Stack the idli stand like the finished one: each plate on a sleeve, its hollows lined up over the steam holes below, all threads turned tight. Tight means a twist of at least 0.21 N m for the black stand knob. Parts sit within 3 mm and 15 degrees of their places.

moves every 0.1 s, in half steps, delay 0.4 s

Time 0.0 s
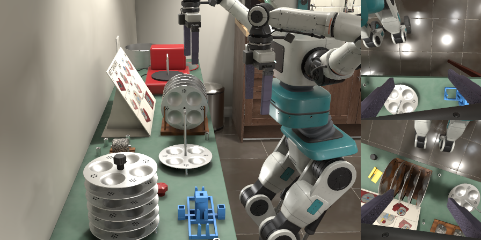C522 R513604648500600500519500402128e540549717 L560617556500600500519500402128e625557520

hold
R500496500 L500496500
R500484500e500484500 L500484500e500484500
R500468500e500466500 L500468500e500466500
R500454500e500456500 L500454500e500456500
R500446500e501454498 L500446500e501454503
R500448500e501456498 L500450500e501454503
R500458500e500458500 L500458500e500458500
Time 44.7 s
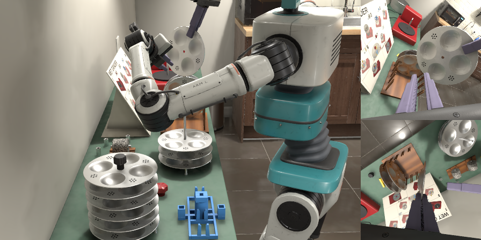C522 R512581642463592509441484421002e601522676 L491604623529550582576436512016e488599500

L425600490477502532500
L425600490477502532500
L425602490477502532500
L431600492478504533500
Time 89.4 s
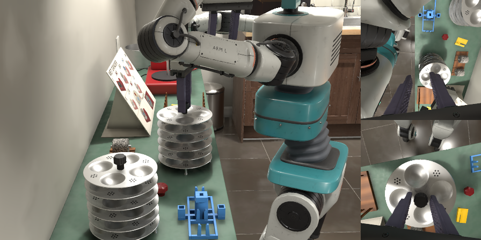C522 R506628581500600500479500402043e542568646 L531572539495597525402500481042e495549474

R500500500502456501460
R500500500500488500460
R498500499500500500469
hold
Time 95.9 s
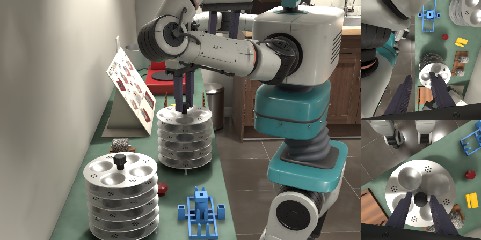C522 R506628581500600500448500415043e542567646 L531572539495597525402500481042e495549473

R500498500502390501460
R500500500500430500460
R500500500500476500460
R500500500500496500467
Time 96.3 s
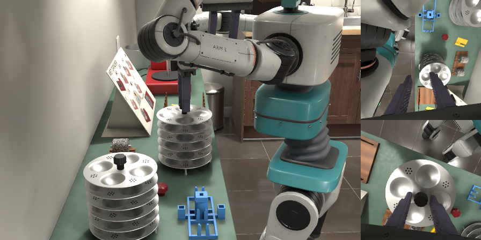C522 R506628581500600499533499406043e542568646 L531572539495597525402500481042e495549473

R500500500500508500500
R500500500500550500500e500506500
R500500500500594500500
R500500500500614500500
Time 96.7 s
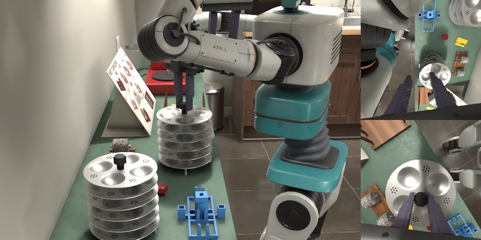C522 R506628581500600500576500435030e542568646 L531572539495597525402500481042e495549473

R500500500500616500500
R500500500500618500500
R500500500500618500500
R500500500500618500500
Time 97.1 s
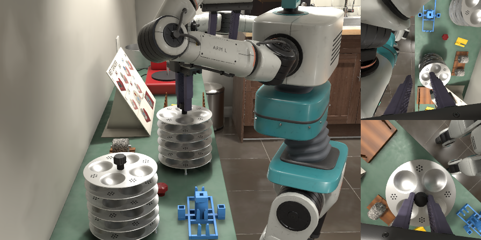C522 R506628581500600500548500412030e542569646 L531572539495597525402500481042e495549473

R500500500500618500500
R500500500500618500500
R500500500500618500500
R500500500500616500500
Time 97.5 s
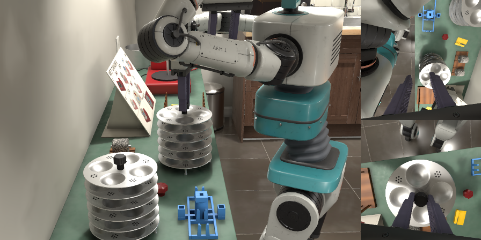C522 R506628581500600500464500407030e542568646 L531572539495597525402500481042e495549473

R500500500500616500500
R500500500500618500500
R500500500500618500500
R500500500500618500500
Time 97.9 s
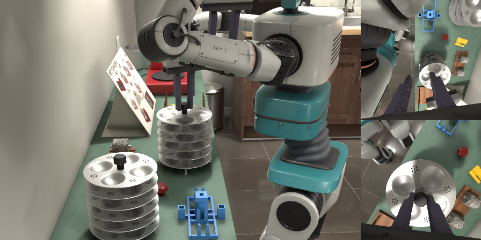C522 R506628581500600500405500469030e542567646 L531572539495597525402500481042e495549473

R500500500500618500500
R500500500500618500500
R500500500500618500500
R500500500500618500500
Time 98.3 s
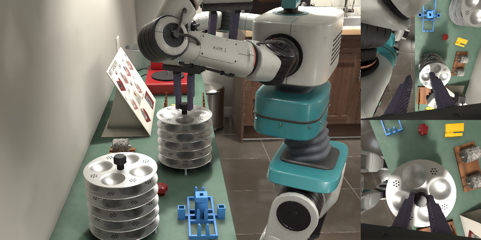C522 R506628581500600500415500553030e542566646 L531572539495597525402500481042e495549473

R500500500500618500500
R500500500500618500500e500502500
R500500500500618500500
R500500500500618500500
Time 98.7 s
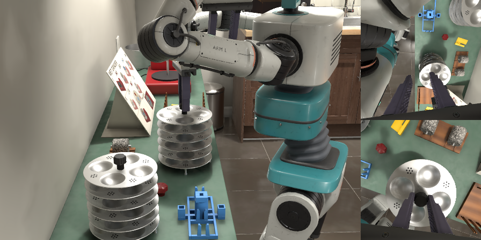C522 R506628581500600500487500599030e542565646 L531572539495597525402500481042e495549473

R500500500500618500500
R500500500500618500500
R500500500500608500500
R500500500500568500500
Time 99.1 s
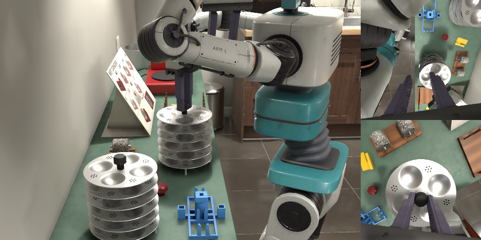C522 R506628581500600500568500573030e542565646 L531572539495597525402500481042e495549473

R500500500500526500500
hold
hold
R500500500500500500513
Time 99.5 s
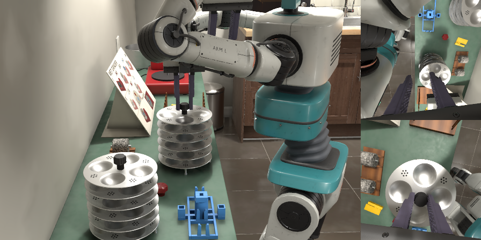C522 R506628581500600500600500497030e542563646 L531572539495597525402500481042e495549474

hold
hold
hold
R500500500500490500500
R500502500500450500500
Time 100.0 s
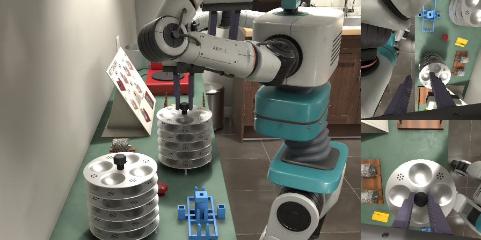C522 R506628581500600500599500485030e542563646 L531572539495597525402500481042e495549474

R500502500500408500500
R500502500500388500500
R500500500500382500500
R500500500500382500500
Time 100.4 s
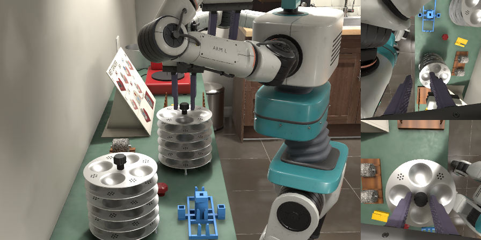C522 R506628581500600500599500488043e542563646 L531572539495597525402500481042e495549474

R500500500500382500500
R500500500500382500500
R500500500500382500500
R500500500500384500500
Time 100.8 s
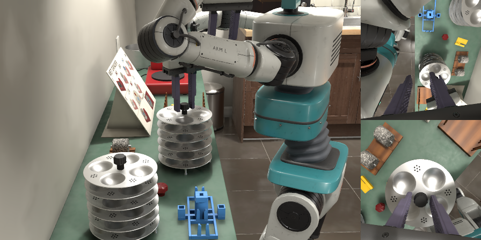C522 R506628581500600500580500560043e542564646 L531572539495597525402500481042e495549474

R500500500500384500500
R500500500500382500500
R500500500498382499500
R500500500498382499500
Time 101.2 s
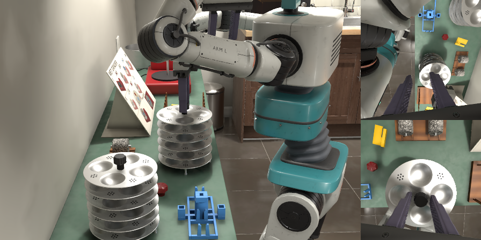C522 R506628581500600500504500600043e542566646 L531572539495597525402500481042e495549474

R500500500500382500500
R500500500500382500500
R500500500500382500500
R500500500500384500500
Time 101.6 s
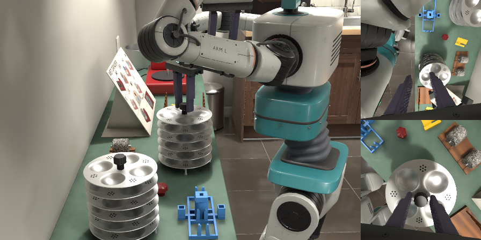C522 R506628581500600500426500567043e542567646 L531572539495597525402500481042e495549474

R500500500500384500500
R500500500500382500500
R500498500500382500500
R500498500500382500500
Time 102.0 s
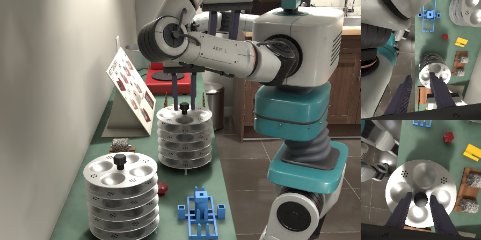C522 R506628581500600500401500485043e542568646 L531572539495597525402500481042e495549473

R500500500500382500500
R500500500500382500500
R500500500500384500500
R500500500500384500500
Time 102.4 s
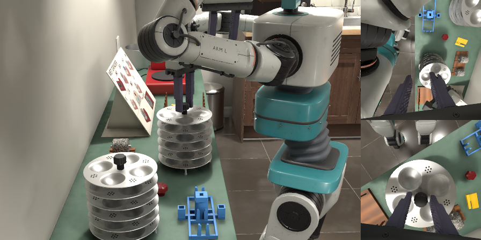C522 R506628581500600500448500414043e542568646 L531572539495597525402500481042e495549474

R500500500500390500460
R500500500500430500460
R500500500500476500460
R500500500500496500467
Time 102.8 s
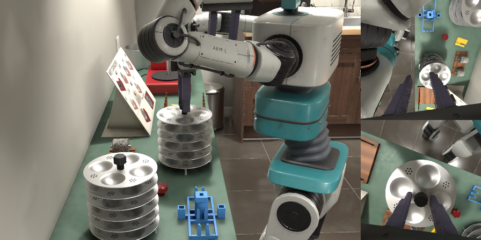C522 R506628581500600500533500406043e542569646 L531572539495597525402500481042e495549474

R498500499500508500500
R498500499500550500500
R500500500500594500500
R500500500500614500500
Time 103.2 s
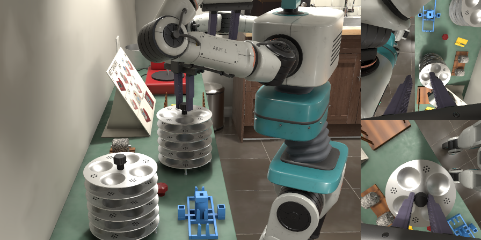C522 R506628581500600500576500435030e542569646 L531572539495597525402500481042e495549474

R500500500500616500500
R498500499500618500500
R498500499500618500500
R500500500500618500500
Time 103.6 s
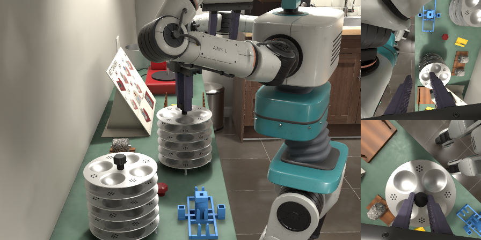C522 R506628581500600500549500413030e542569646 L531572539495597525402500481042e495549474

R499500502500618500500
R499500502500618500500
R499500502500618500500
R499500502500618500500e500502500
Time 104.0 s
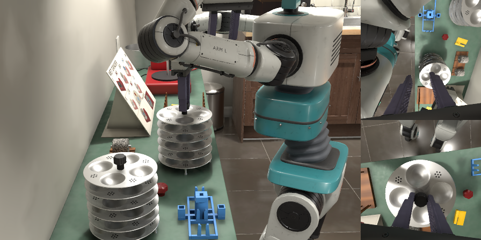C522 R506628581500600500464500407030e542568646 L531572539495597525402500481042e495549474

R500500500500618500500
R500500500500618500500
R500500500500618500500
R500500500500618500500
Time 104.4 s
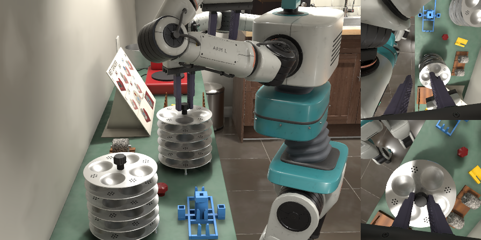C522 R506628580500600500405500468030e542567646 L531572539495597525402500481042e495549473

R500500500500618500500
R500500500500616500500
R500500500500616500500
R500500500500618500500
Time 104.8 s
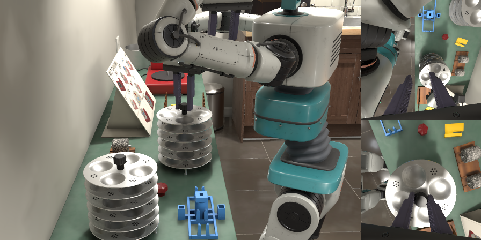C522 R506628580500600500415500553030e542567646 L531572539495597525402500481042e495549474

R500500500500618500500
R500500500500618500500
R500500500500618500500
R500500500500618500500e501500503
